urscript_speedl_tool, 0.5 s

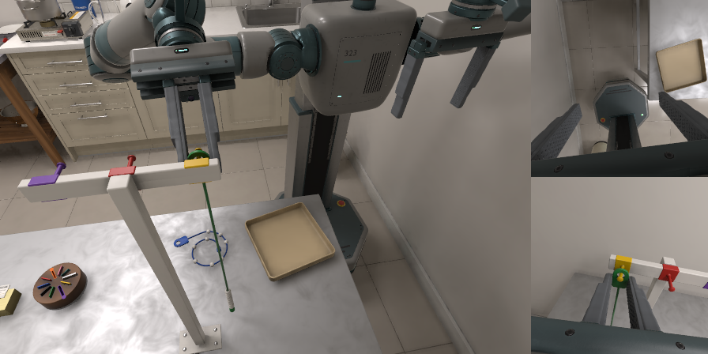R -79 231 256, 21 42 -88, -97 0 -24, 24. L 324 305 512, 0 100 0, -97 0 -26, 128. Camera 695, 0 70 71, 100 1 0

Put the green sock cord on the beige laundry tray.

speedl(in_tool([0.000, -0.002, -0.015, 0.00, 0.00, 0.00]), a=5) # right
rq_move(255) # right
speedl(in_tool([0.000, 0.000, 0.000, 0.00, 0.00, 0.00]), a=5) # left
rq_move(0) # left
